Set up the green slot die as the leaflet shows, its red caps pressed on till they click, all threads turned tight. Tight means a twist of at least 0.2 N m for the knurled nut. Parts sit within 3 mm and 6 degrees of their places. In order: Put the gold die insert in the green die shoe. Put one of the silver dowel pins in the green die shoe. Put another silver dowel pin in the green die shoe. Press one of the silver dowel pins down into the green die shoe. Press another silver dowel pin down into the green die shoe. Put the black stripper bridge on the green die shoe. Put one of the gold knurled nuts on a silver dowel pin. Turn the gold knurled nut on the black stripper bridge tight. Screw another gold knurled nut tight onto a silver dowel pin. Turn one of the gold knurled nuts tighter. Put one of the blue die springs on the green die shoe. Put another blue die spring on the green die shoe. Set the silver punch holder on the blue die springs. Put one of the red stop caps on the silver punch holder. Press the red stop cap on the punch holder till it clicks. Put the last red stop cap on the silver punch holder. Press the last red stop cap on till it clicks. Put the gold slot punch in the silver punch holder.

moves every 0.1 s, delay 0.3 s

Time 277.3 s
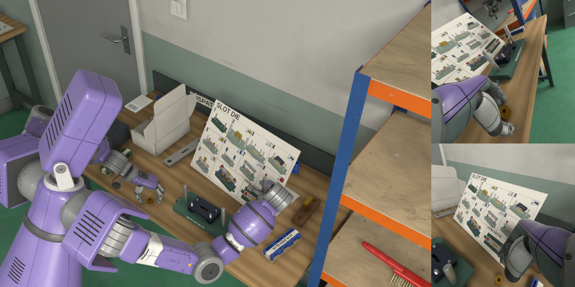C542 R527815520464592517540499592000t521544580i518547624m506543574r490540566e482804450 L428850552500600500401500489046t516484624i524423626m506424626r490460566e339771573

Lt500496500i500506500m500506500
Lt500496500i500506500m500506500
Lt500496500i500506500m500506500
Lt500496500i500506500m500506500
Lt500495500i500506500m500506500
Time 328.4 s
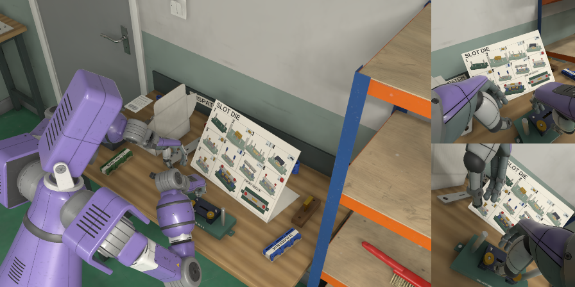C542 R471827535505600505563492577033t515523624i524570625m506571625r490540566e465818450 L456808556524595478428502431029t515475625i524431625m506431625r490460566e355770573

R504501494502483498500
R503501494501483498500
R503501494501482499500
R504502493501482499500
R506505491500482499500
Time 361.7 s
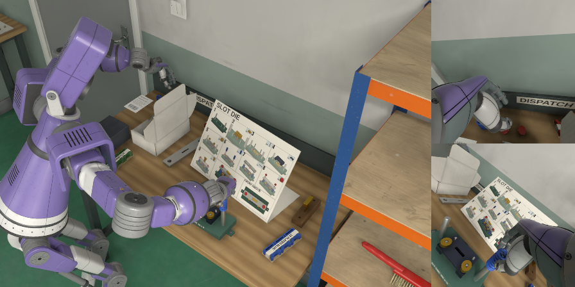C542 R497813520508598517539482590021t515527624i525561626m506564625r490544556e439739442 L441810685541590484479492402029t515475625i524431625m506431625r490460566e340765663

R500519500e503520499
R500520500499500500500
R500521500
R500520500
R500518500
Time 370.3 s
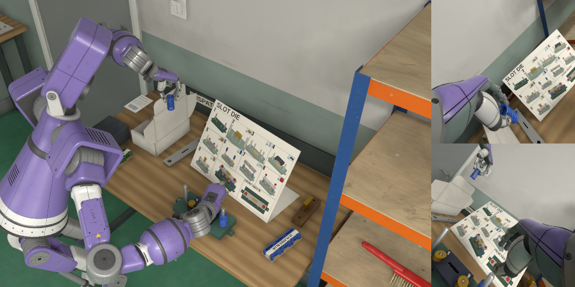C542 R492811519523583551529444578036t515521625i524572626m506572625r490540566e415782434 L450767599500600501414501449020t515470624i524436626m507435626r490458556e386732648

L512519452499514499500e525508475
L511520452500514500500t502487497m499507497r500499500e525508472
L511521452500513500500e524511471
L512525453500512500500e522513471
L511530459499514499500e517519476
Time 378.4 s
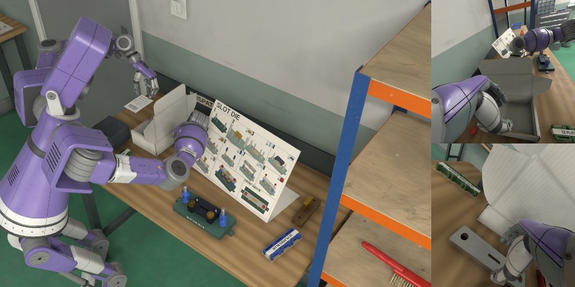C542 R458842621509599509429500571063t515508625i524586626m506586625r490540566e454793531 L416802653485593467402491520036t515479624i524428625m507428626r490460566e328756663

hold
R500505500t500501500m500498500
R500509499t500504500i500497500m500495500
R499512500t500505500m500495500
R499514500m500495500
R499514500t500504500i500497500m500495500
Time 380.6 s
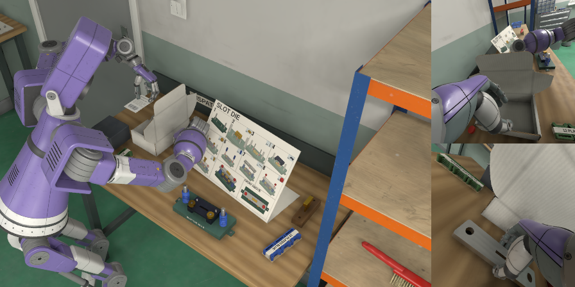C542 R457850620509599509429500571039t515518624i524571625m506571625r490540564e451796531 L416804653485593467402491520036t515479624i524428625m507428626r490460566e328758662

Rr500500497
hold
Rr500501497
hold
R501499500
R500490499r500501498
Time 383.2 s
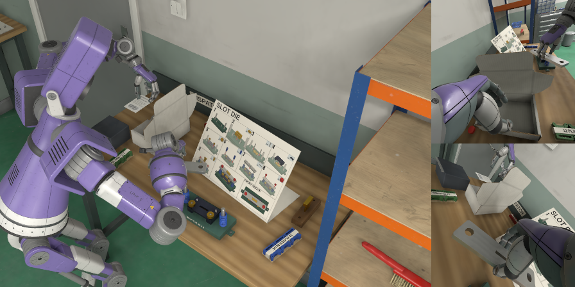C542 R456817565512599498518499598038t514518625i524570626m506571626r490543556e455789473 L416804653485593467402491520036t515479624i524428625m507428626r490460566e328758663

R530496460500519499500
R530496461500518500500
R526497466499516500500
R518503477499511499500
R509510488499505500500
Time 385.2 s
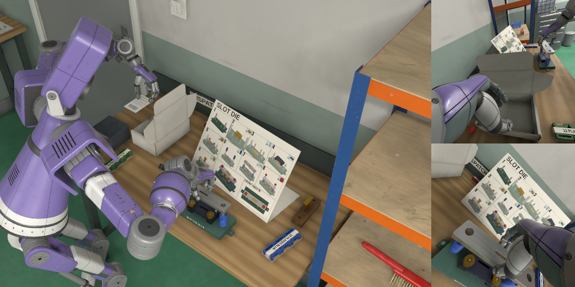C542 R480820535510599492563500578038t515518625i524570626m506571626r490543556e444768446 L416804653485593467402491520036t515479624i524428625m507428626r490460566e328758663

R499500500
R500500500
R500500500
R500503500
R499505500
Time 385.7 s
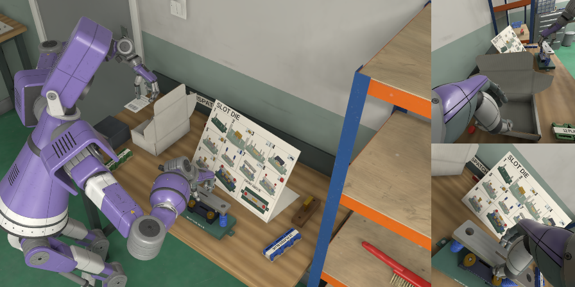C542 R480822535511599491563500578038t515518625i524570626m506571626r490543556e444769446 L416804653485593467402491520036t515479624i524428625m507428626r490460566e328758663

R499506500
R499506501
R499506501
R500506500
hold
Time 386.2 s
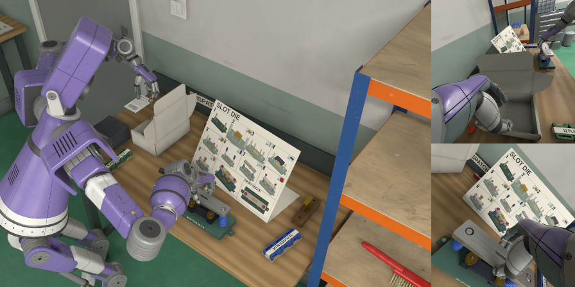C542 R480826535511599491563500577038t515518625i524570626m506571626r490543556e444770447 L416804653485593467402491520036t515479624i524428625m507428626r490460566e328758663

R499499500
hold
hold
Rt504537488
R500501500t502519496i499491498m500490497 L502502504t500505500i500495500m500495500
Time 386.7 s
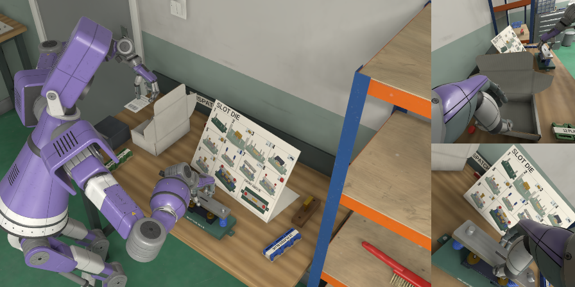C542 R480828535511599491563500578038t515518625i524570626m506571626r490543556e444771447 L416804653485593467402491520036t515479624i524428625m507428626r490460566e328758663

Rt499500500i500499500m500499500 L507506511502500499500
Rt500499500i500501500m500501500 L514511519505500498500
Rt500499500i500502500m500502500 L520515527507499497500
Rt500499500i500502500m500502500 L523517532508499496500e521504502
R500500500t500498500i500503500m500503500 L524519534510499495500e521505501
R500494500t500495500i500508500m500508500r500498504 L525519535510499495500e524506500
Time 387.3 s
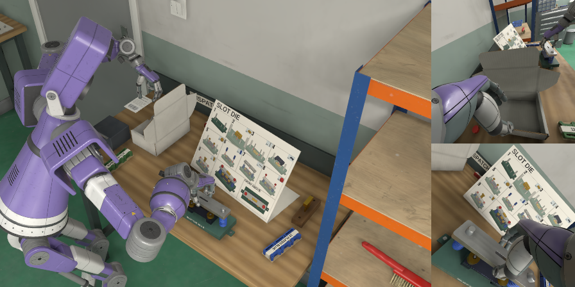C542 R480828535511599491563500578041t514515625i524571626m506571626r490543556e444772447 L420807658486595471402492519045t515483624i524423626m507423626r490460566e331759663

R501486500t500497500r500499505 L525521536509499496500
R507481499500497501500t501499499m500505499r500499505 L523524533508499497500
R516479499499492502500t501502499r500499505 L520532528508499497500
R522478499498487504500t500502500r500499505 L515538521508499497500
R524480499498485505500r500499504 L509541513507499497500
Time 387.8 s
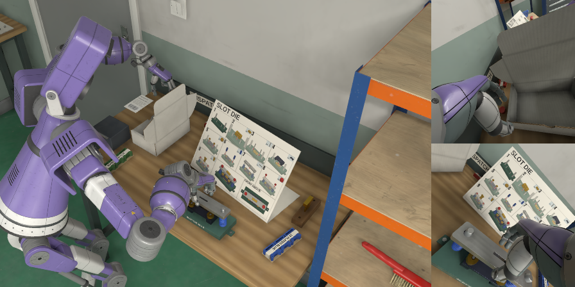C542 R480826535511599491563500577053t514511625i524579626m506579626r490542559e444770447 L433817677494599486401496517046t515483624i524423626m507423626r490460566e345762663

R525480499498485504500 L504538507506500497500
R526479499498486504500 L501529502504500498500
R524479499498487504500 L501518500
R519484499499490503500 L501508500501500499500
R512490500499494501500
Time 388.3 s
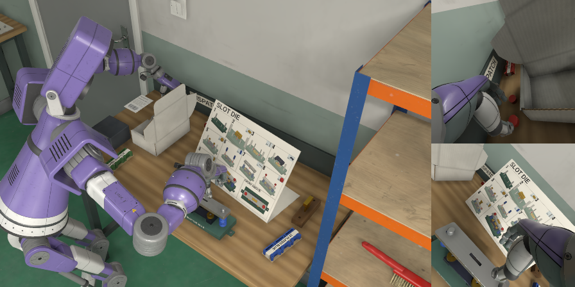C542 R491815534507599490544506589053t515513625i524580626m506581625r490540566e447769450 L440837687499600498401499515046t515483624i524423626m507423626r490460566e355772660

hold
hold
hold
hold
L499504501t500493500i499505500m500506500
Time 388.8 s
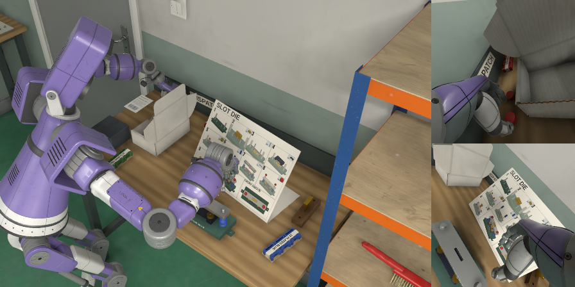C542 R500807534504599489530510595053t515513625i524580626m506581625r490540566e452771456 L441842688500600500401500515046t515483624i524423626m507423626r490460566e355774660

L499508502
L500511502i500505500m500506500e504502499
L500513501t500495500i500505500m500506500
L500511500t500496500i500505500m500506500
L500509500500499500500t500496500i500505500m500506500
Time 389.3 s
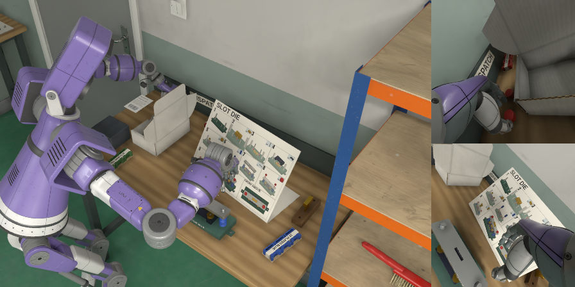C542 R499807534504599488530510595053t515513625i524580626m506581625r490540566e452771456 L440844688500600500401500515035t515478624i523427626m507428626r490460566e356775659

Lt500496500i500505500m500506500
L500502500t500495500i500505500m500506500
Lt500500499i500506500m500501500
L500500500t500501500i500506500
Lt500495499i500501499m500504498
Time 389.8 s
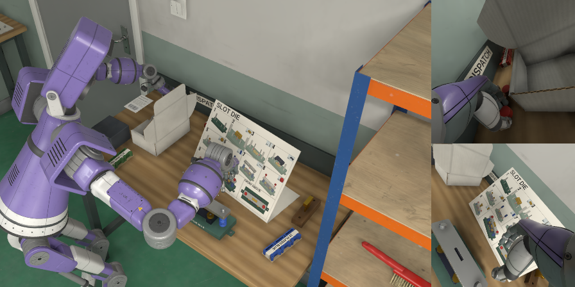C542 R499807534504599488530510595053t515513625i524580626m506581625r490540566e452771456 L440849688500600500401500514023t515473625i524434626m507436626r490460566e357777659

Lt501488498i499502499m499507498r500500498
Lt501487497r500500497
Lt501487497i499504499m500506498
Li499506498m500507497r500500497
Lr500500497
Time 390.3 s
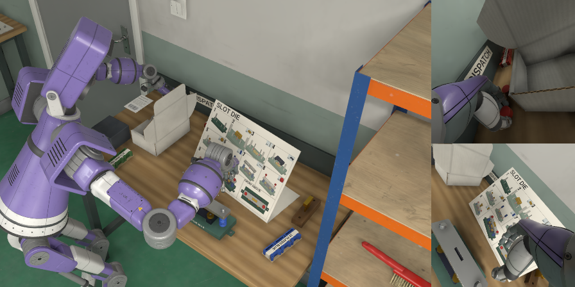C542 R499807534504599488530510595053t515513625i524580626m506581625r490540566e452771456 L440849688500600500401500515020t515472625i524437625m506438626r490460565e357777659

L500498500t501488497
L500489500t501487496r500500497
L500477500
L500463500r500499497
L500453500
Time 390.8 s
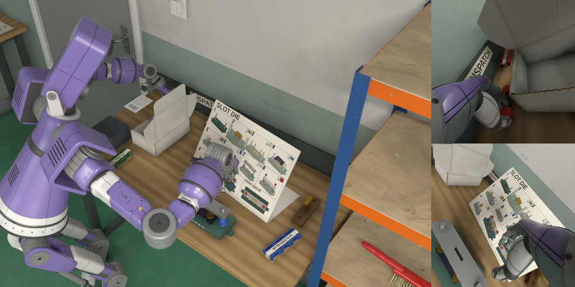C542 R499807534504599488530510595053t515513625i524580626m506581625r490540566e452771456 L440848688500600500401500515019t515471624i523437625m506438626r490460561e357777659

L500448500
L500447500r500499499e494475506
L500446500e496474505
L500447500
L500446500r500499499
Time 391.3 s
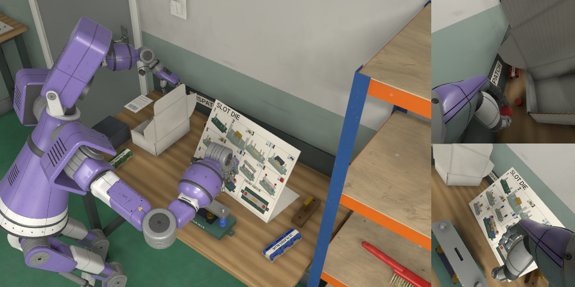C542 R499807534504599488530510595053t515513625i524580626m506581625r490540566e452771456 L440825688500600500401500514019t515471624i523437625m506438626r490459557e352768662

L500446498
L501446494
L502450487
L505455475e501479500
L506464465
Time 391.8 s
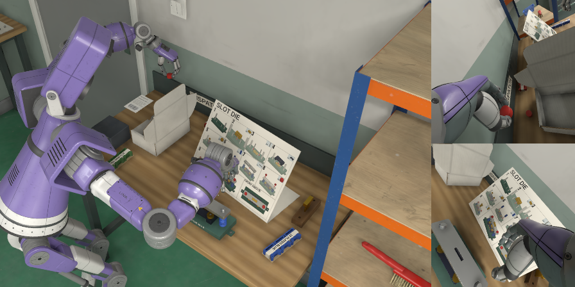C542 R499807534504599488530510595053t515513625i524580626m506581625r490540566e452771456 L440795688500600500401500514019t515471624i523437625m506438626r490457556e350756664

L507474455
L508485451t500485496i499507498m500508496
L508490449t500484496m500509496
L508491448
L509492446
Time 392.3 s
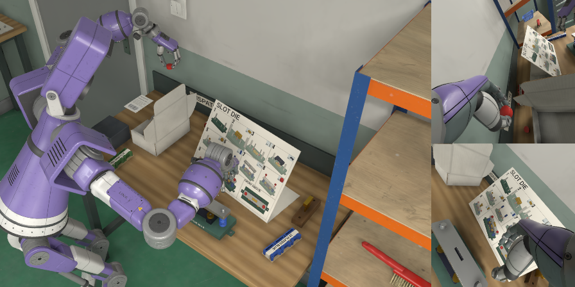C542 R499807534504599488530510595053t515513625i524580626m506581625r490540566e452771456 L443775670500600500401500514019t515471624i523437625m506438626r490457556e350747664

L509493446e515490497
L508496448e517489496
L508499447e520491495
L508503447
L508507449
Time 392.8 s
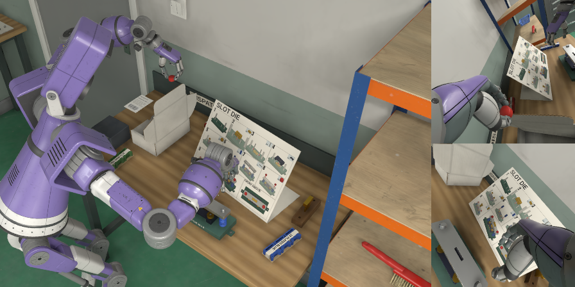C542 R499807534504599488530510595053t515513625i524580626m506581625r490540566e452771456 L448771641500600500401500514018t515471624i523437625m507438625r490457556e354744663

L508512448
L508516450
L508521450e531501488
L507524453e531501486
L507527455
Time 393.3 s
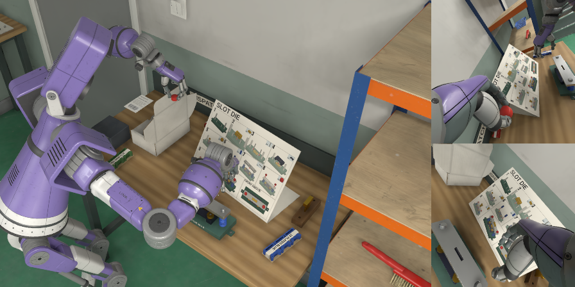C542 R499807534504599488530510595053t515513625i524580626m506581625r490540566e452771456 L452775612500600500401500514018t515471624i523437625m507438625r490457556e367741659

L507529456
L507530456
L507530457
L507530457e532512474
L506530457
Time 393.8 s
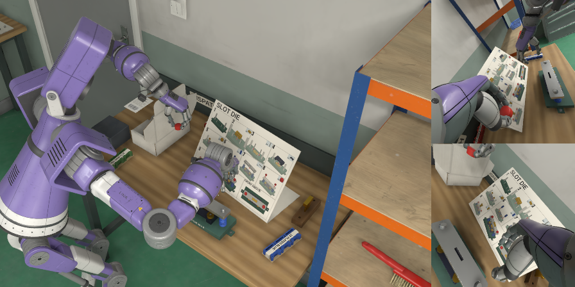C542 R499807534504599488530510595053t515513625i524580626m506581625r490540566e452771456 L456789586500600500401500514018t515471624i523437625m507438625r490457556e384744651

L506531456
L507531457500500500500
L507530458
L506528462e520516468
L503525475
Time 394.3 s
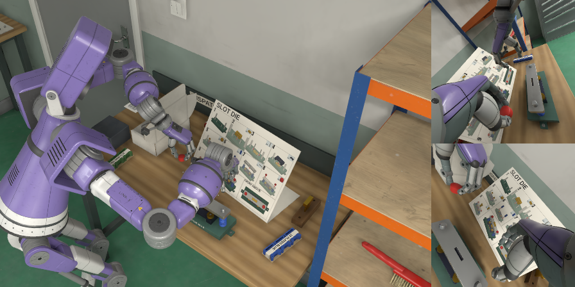C542 R499807534504599488530510595053t515513625i524580626m506581625r490540566e452771456 L460806562500600500401500515018t515471624i523437625m507438625r490457556e402752637

L501521487
R500500500 L500513496
Lt502484495
L500500500
hold
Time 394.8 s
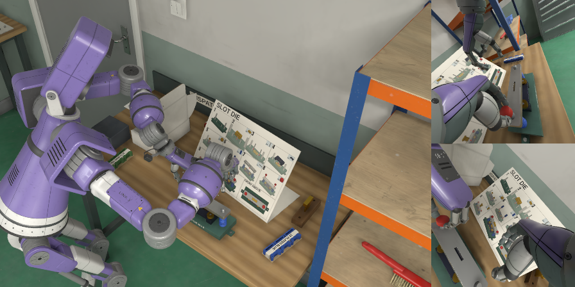C542 R499807534504599488530510595053t515513625i524580626m506581625r490540566e452771456 L462820548499600500401499514018t515471624i523437625m507438625r490457556e411761622

hold
L501501500500500501500
L501502500500500503500
L501503500
L501503500
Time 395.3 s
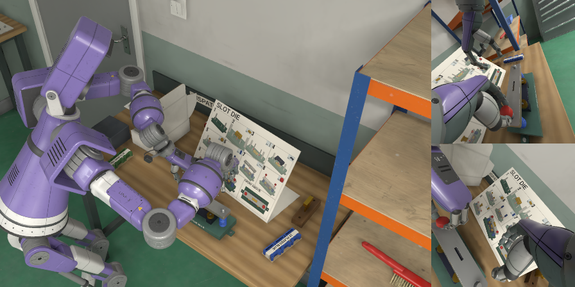C542 R499807534504599488530510595053t515513625i524580626m506581625r490540566e452771456 L462820548500600500401500515018t515471624i523437625m507438625r490457556e411762622

L500503500
L500504500
L500507500
L500508500
L500505500
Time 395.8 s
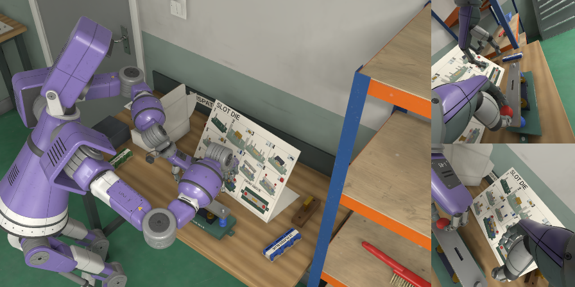C542 R499807534504599488530510595053t515513625i524580626m506581625r490540566e452771456 L463822548497600500401497515018t515471624i523437625m507438625r490457556e411763622

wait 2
L500501500t500488497i499505499m499507498
Lt500496499i500502499m500502499
Lt500501500i500499500m500499500
Lt500501500i500499500
L500499500t500502500i500498500m500498500
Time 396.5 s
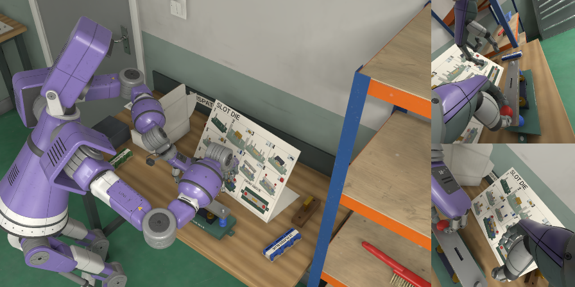C542 R499807534504599488530510595053t515513625i524580626m506581625r490540566e452771456 L463824548497600500401497515019t515471624i523437625m506438626r490457556e411765621

L500497500t500502500i500497500m500498500
L500494500t500503500i500497500m500497500
L499492500t500502500m500496500r500501502
L499491500t501500500r500501505
L500492499t500499500i500499500r500501505
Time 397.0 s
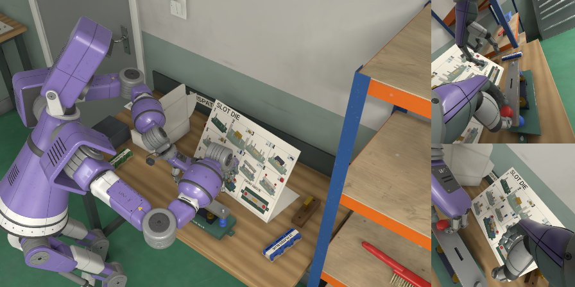C542 R500807534504599488530510595053t515513625i524580626m506581625r490540566e452771456 L463823548497600500401497515025t515474624i524434625m506435626r490457556e411764621

L500495500r500501506
L500498500r500501505
Lr500501504
hold
Lt500497500i500503500m500503500r500500502
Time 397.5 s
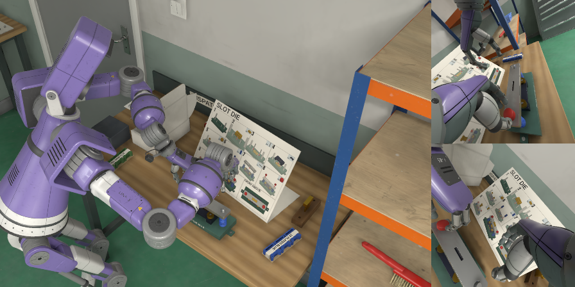C542 R500807534504599488530510595053t515513625i524580626m506581625r490540566e452771456 L462820548497600500401497515028t515475624i524432625m506432626r490459562e411762622

L500501500t500495500i500505500m500506500r500500501
Lt500495500i500505500
L500502500t500495500i500505500m500506500
Lt500496500i500505500m500506500
L500501500t500496500i500505500m500506500
L500502500t500495500i500505500m500506500
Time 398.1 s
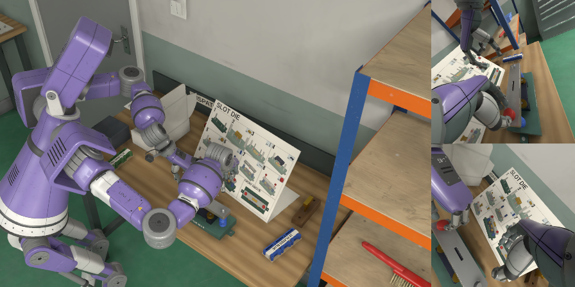C542 R499807534504599488530510595053t515513625i524580626m506581625r490540566e452771456 L463820548497600500401497515019t515471624i524436625m506437626r490459566e411763622

L500507500t500495500i500505500m500506500e501500499
L500511500t500495500i500506500m500506500
L499514500t500495500i500501500
L498517500t501491497i499503498m500501499
L498518501r500500498
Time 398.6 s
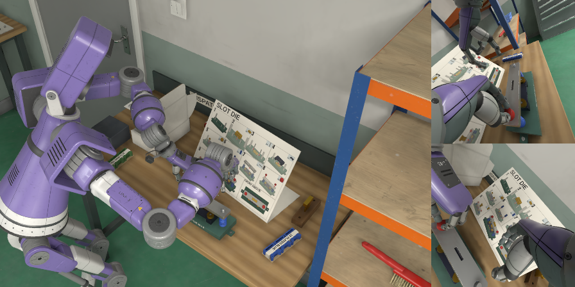C542 R499807534504599488530510595053t515513625i524580626m506581625r490540566e452771456 L463821548498600500401498515004t515464625i524443626m506447625r490459566e411763622

L499518501
L499517502501500501500t502491497r500500498
hold
L500515502t502490497i499505498m500500501r500500499
L500505502t502497499i500499500m500493503
